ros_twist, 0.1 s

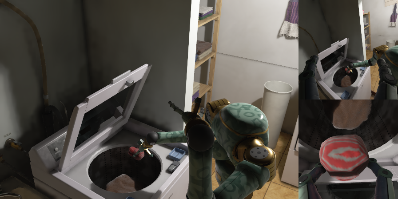R 327 -462 1039, 40 -42 -81, 72 70 0, 44, tips 0 -33 96, 0 22 97. L 266 112 1647, -12 -99 -7, -96 13 -26, 83, tips 0 50 96, 0 -49 97. Camera 536 872 2108, -18 -86 -48, -98 20 0

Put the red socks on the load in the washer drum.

right_twist: {linear: {x: 0.133, y: -0.128, z: 0.001}, angular: {x: -0.04, y: -0.02, z: -0.05}}
right_gripper: {position: 0.029}
right_thumb: {thumb_x: 0.000, thumb_y: 0.000, thumb_z: 0.000}
right_index: {index_x: 0.000, index_y: 0.000, index_z: 0.000}
left_twist: {linear: {x: 0.003, y: -0.004, z: 0.000}, angular: {x: 0.00, y: 0.00, z: 0.00}}
left_gripper: {position: 0.083}
left_thumb: {thumb_x: 0.000, thumb_y: 0.000, thumb_z: 0.000}
left_index: {index_x: 0.000, index_y: 0.000, index_z: 0.000}
